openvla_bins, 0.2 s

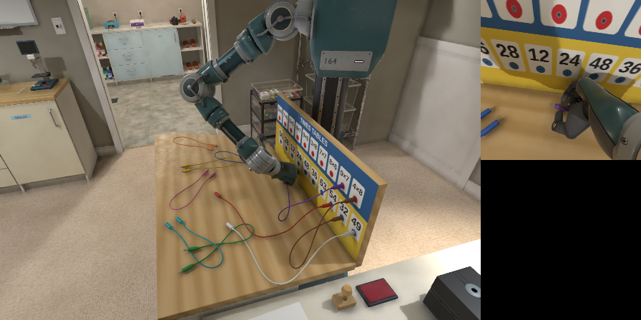R 168 68 1092, 0 45 89, 100 -6 3, 12, tips 17 28 107, 18 66 107, 7 43 74, -10 40 66, -21 39 59. Base. Camera 689, -4 -84 -55

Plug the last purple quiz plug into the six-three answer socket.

130 129 129 128 130 129 32 128 128 128 128 128 128 128 128 128 128 128 128 128 128 128 128 128 128
